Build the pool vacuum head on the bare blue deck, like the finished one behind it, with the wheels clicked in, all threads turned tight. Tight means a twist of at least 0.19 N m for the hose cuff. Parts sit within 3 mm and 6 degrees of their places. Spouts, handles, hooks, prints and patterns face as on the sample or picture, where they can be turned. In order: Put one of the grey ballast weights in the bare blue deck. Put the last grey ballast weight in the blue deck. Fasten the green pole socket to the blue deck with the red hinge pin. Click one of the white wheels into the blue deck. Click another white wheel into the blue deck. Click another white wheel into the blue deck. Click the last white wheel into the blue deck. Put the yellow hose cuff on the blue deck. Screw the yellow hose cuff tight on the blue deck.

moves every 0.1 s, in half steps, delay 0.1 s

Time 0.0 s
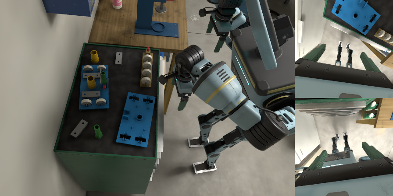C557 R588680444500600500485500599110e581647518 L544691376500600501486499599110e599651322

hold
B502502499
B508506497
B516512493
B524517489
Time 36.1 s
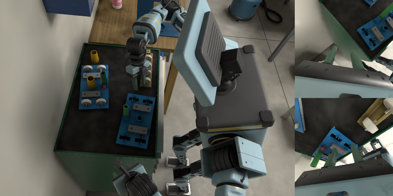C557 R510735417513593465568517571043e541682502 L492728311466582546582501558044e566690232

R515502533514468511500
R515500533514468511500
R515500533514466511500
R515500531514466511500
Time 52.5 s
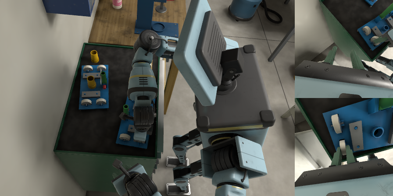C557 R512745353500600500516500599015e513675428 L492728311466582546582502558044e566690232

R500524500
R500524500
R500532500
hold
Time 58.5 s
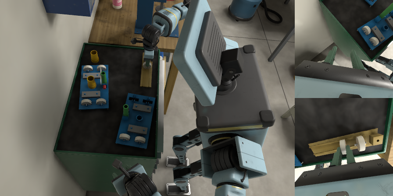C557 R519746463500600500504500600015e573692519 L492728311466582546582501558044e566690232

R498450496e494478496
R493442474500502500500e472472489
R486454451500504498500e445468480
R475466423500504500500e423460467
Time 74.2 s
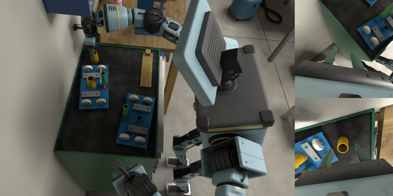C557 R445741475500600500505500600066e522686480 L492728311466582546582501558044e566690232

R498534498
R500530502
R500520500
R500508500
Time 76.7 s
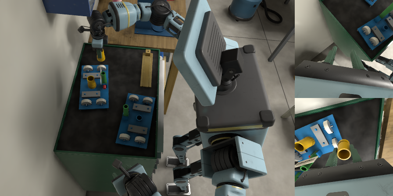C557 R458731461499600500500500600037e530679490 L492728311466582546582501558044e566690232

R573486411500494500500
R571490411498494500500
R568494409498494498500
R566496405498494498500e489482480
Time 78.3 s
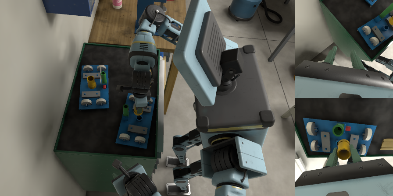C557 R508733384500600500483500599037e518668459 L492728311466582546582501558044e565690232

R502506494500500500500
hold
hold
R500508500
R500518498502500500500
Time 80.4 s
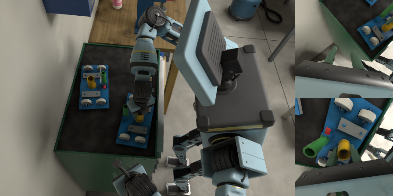C557 R510742380500600501588500547037e518664453 L492728311466582546582501558044e566690232

R500504498498602502500
R500504500498578502500e510480488
R498504500498554502500
R498504500500540502500
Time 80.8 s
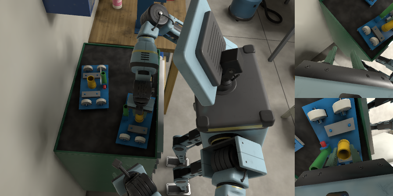C557 R510742380500600500597500476037e520659451 L492728311467582546582501558044e565690232

R498504500500536502500
R498504500500536502500
R498504500500540502500
R498504500500564504500e511476486
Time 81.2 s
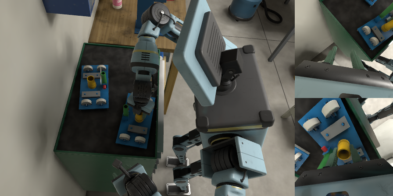C557 R510742380500600500587500451037e521657450 L492728311466582546582501558044e565690232

R498504500500590504500
R498504500500604502500
R498504500500606502500e521464475
R498504500500606502500
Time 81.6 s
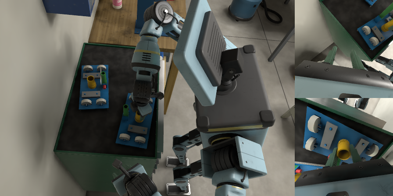C557 R510742380500600500540500408037e523653447 L492728311466582546582501558044e565690232

R498504500498606502500
R498504500498606502500
R498504500498606502500
R498504500498606502500e519476475
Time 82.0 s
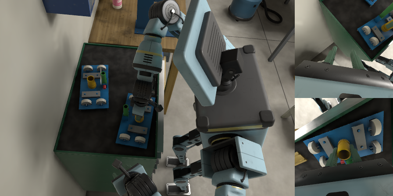C557 R510742380500600501465501406037e528645442 L492728311466582546582501558044e565690232

R498504502498604502500e506492492
R498504502498602502500
R498504502498600502500e517482479
R498504502498568502500
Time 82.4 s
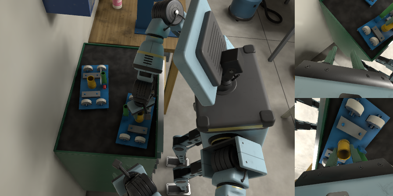C557 R510742380500600501410501456037e530642438 L492728311466582546582501558044e566690232

hold
hold
hold
R498502502500502502512
R498500502500494502500
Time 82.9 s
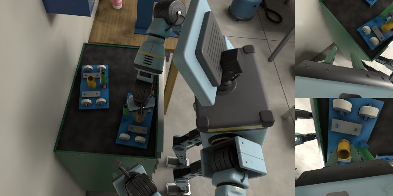C557 R510742380500600501403500475037e532640436 L492728311466582546582501558044e566690232

R500500502500456502500e479522527
R502498500500416502500e456554554
R498500500500398500500
R498502500502394500500
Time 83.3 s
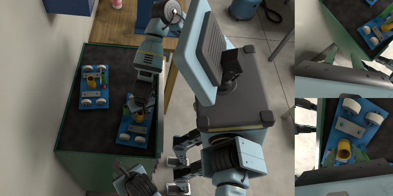C557 R510742380499600500415500447049e528645442 L492728311466582546582501558044e566690232

R500498498502394500500
R502500498502394500500
R500500500500394500500
R500502500500392500500
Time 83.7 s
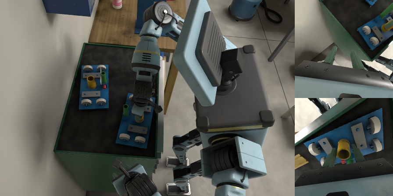C557 R510742380499600501478501403049e522654448 L492728311466582546582501558044e566690232

R500502500502392500500
R500502500502394500500
R500500500502394500500e490524510
R500500500502394500500
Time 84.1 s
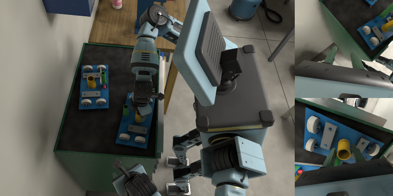C557 R510742380499600500554501416049e519661452 L492728311466582546582501558044e566690232

R500500500502392500500
R500500500502392498500e490522508
R500502500502394498500
R500500500502394500500
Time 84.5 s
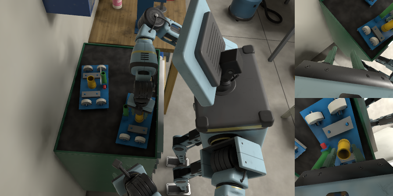C557 R510742380499600501598501479049e517667454 L492728311466582546582501558044e566690232

R500502500502392500500
R500500500502392500500e494518504
R500500500502394500500
R502500500502394498500
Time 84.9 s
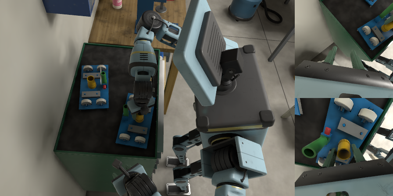C557 R510742380499600501584501555049e515671455 L492728311466582546582501558044e565690232

R500500500502392498500e496516504
R498502500502392500500
R500500500500394500500
R502502500502394498500
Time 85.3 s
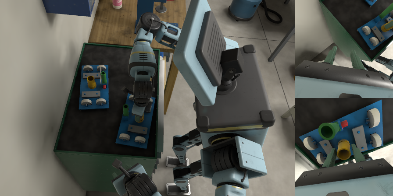C557 R510742380499600501529500596049e514675455 L492727311466582546582501558044e566690232

R500500500502392500500
R500500500502392500500e496514500
R500500500502394500500
R500500500502400500500
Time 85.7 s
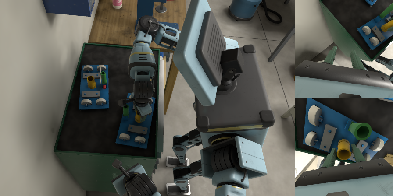C557 R510742380499600501444499583049e513679456 L492728311466582546582501558044e565690232

R500498500500436500500e500504500
R500500500
hold
R500502500500500500460
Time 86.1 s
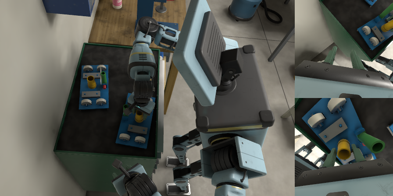C557 R510742380499600500412499548049e513681457 L492728311466582546582501558044e566690232

R500500500500500500460
R500500500500500500460
hold
hold
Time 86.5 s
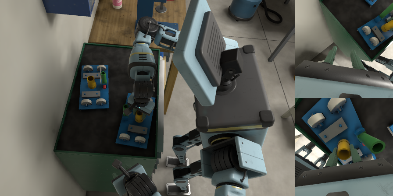C557 R510742380499600500412499548036e513681457 L492728311466582546582501558044e565690232

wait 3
R500500500500544500500
R500500500500588500500
R500500500498606500500e504482498
R500500500498606500500
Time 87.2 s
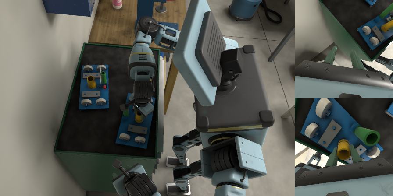C557 R510742380499600501439499579036e513680456 L492728311466582546582501558044e565690232

R500500500498606500500
R500500500498606500500e504484500
R500500500498606500500
R500500500496608502500
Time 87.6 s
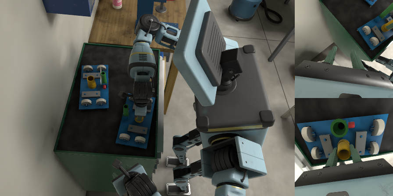C557 R510742380499600501502499600036e514676455 L492728311466582546582501558044e566690232

R500500500496608502500e506480500
R500500500496606502500
R500500500496606502500
R500500500496608502500e508476498
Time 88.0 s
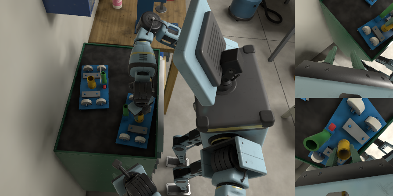C557 R510742380500600502579499562036e515673455 L492728311466582546582501558044e565690232

R500500500496608502500
R500500500498606504500
R500500500498606504500
R500500500498606504500e510476496
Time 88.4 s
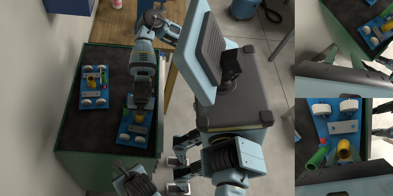C557 R510743380500600501599500487036e516668454 L492728311466582546582501558044e566690232

R500500500498606504500
R500500500500606504500e512468490
R500500500500608502500
R498500500500608502500e514466487
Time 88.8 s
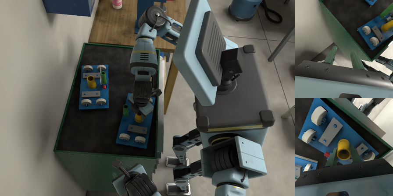C557 R510743380500600500561500421036e518664453 L492728311466582546582501558044e566690232

R498500500500606502500
R498500500500606502500
R498500500500606502500e517464483
R498500500498608502500
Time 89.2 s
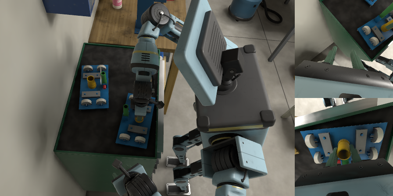C557 R510743380500600500487500401036e520658450 L492728311466582546582501558044e566690232

R500500500498608502500
R500500500498606502500
R500500500498606502500
R500500500498600502500
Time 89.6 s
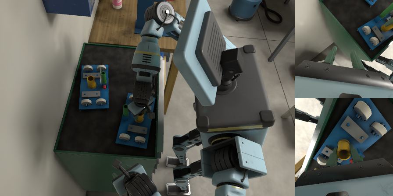C557 R510743380500600501421500439036e524651445 L492728311466582546582501558044e566690232

R498500500498564502500
R498498500498524502500
hold
hold
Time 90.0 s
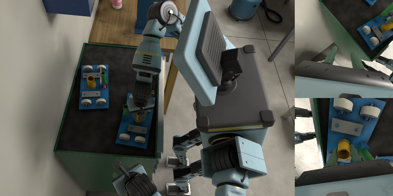C557 R510743380500600501404500473036e527647442 L492728311466582546582501558044e566690232

hold
R500498500498500502512
hold
R500500500
L500500500
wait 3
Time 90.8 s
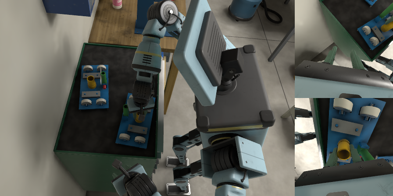C557 R510743380500600501404500473043e527647442 L492728311466582546582501558044e566690232

hold
R498500500500492500500
R500500500500454500500
R500500500502414500500
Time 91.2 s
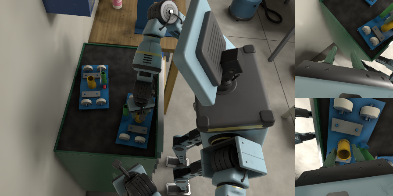C557 R510743380499600501404500471048e527647443 L492728311466582546582501558044e566690232

R500500502502396500500e483528521
R500500500502392500500
R502500500502390500500
R500500500502390500500
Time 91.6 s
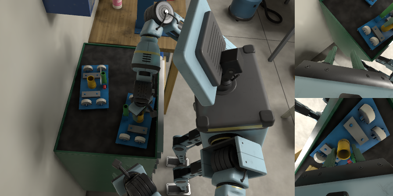C557 R510743380499600501445500416048e523653447 L492728311466582546582501558044e565690232

R500502500502392498500
R500502500502392498500e486528513
R500500500500392500500
R500500498500390500500
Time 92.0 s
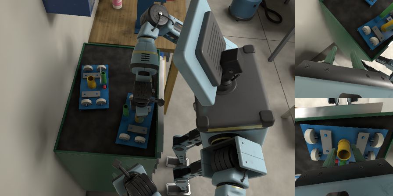C557 R510743380500600501523501403048e519660451 L492728311466582546582501558044e566690232

R500502500502390500500
R500500500502392500500
R500500500502392500500e492520506
R500500500502390500500
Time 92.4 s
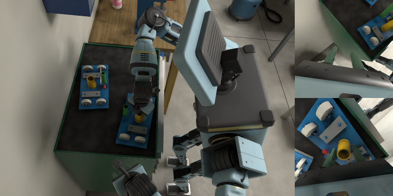C557 R510743380499600500586501449048e517666453 L492728311466582546582501558044e566690232

R500500500502390500500
R500500500502392498500
R500502500502392498500e494520504
R500500500502390500500
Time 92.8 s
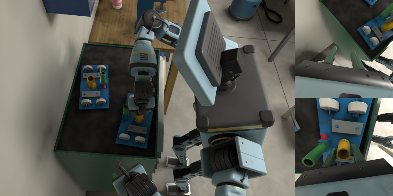C557 R510743380499600501596501527048e515671455 L492728311466582546582501558044e565690232

R500500500502390500500
R500502500502390498500e494520504
R500500500502392498500
R500498500500392500500
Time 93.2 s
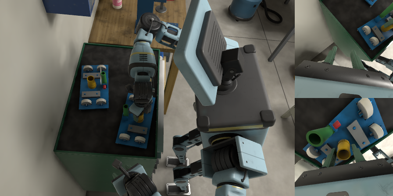C557 R510743380499600501547500588048e514675455 L492728311466582546582501558044e566690232

R500498500500390500500e498512502
R500502500502390500500
R500500500502390500500
R502502500502390500500
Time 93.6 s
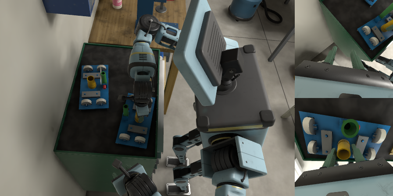C557 R510743380499600500469499595048e514678456 L492727311466582546582501558044e566690232

R500500500502392500500
R500500500502398500500e498508500
R500500500502436500500
R500500500500476500500
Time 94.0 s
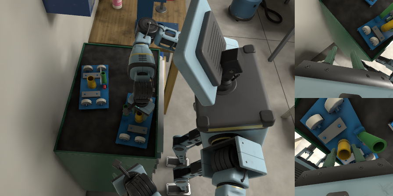C557 R510743380499600500411499545048e513682456 L492728311466582546582501558044e565690232

hold
R500500500500500500460
R500500500500502500460
R500500500500502500460
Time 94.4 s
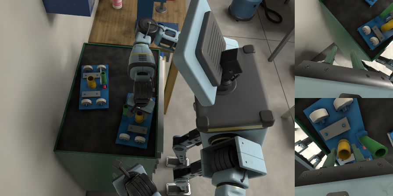C557 R510743380499600500407499535043e513682457 L492728311466582546582501558044e565690232

R500500500500500500490
R500500500500500500490
R500500500500500500490
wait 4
R500510500500516500500
R500520500500536500500
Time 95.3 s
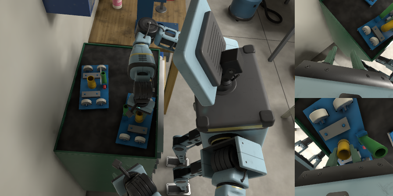C557 R510743380499600500407499536036e513682456 L492728311466582546582501558044e565690232

R500522500500568500500
R500522500498596500500e500498498
R500522500498608500500e500496498
R500522500498612500500e500498498
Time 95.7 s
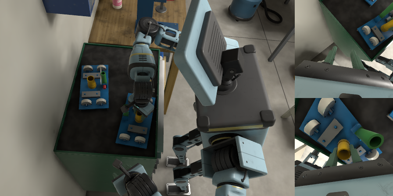C557 R510743380499600501432499574036e513681456 L492728311466582546582501558044e565690232

R500522500498612500500e500498498
R500522500498612500500e502492498
R500522500496612500500
R500522500496614502500
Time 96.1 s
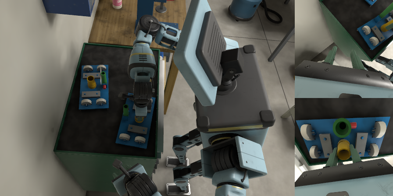C557 R510743380499600501507499600036e514677455 L492728311466582546582501558044e565690232

R500522500496612502500
R500520500498612500500e502490498
R500520500498614500500e502488494
R500520500498612500500e502490496
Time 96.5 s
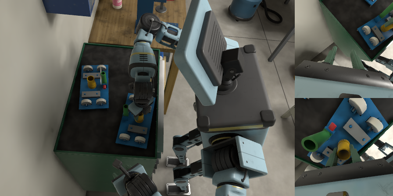C557 R510743380499600501571501571036e514674455 L492728311466582546582501558044e566690232

R500520500498612500500e502490496
R500520500496612500500e504486496
R500520500496614502500
R500520500498612502500
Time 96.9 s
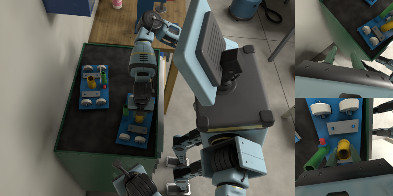C557 R510744380499600501599501486036e515670454 L492728311466582546582501558044e565690232

R500520500498612500500
R500520500498612500500e504484490
R500520500498614502500e508476488
R500520500498614500500e508478488
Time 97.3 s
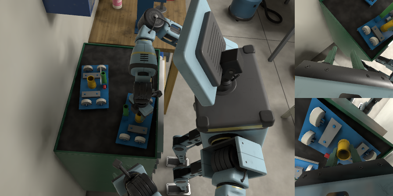C557 R510744380499600501565501424036e517666453 L492728311466582546582501558044e565690232

R500520500498612500500
R500520500498612500500
R500520500498612500500
R500520500496612502500
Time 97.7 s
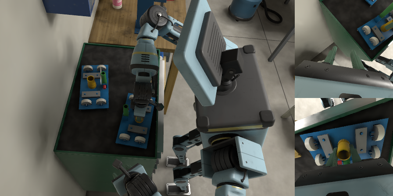C557 R510744380499600501479501402036e519660450 L492728311466582546582501558044e565690232

R498520500496612502500e511474484
R498520500496606502500
R498518500498568500500
hold
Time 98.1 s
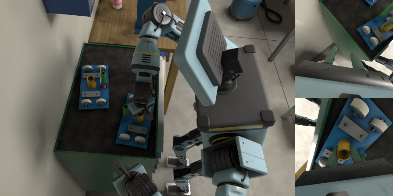C557 R510744380499600501415500447036e522654447 L492727311466582546582501558044e566690232

hold
R498518500498504500500
hold
hold
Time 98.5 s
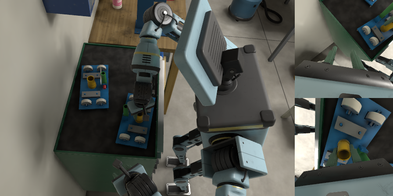C557 R510744380499600501410499456036e522654447 L492728311466582546582501558044e566690232

R500516500500502500500
R502512502
R502506502
R502500502500500500514
hold
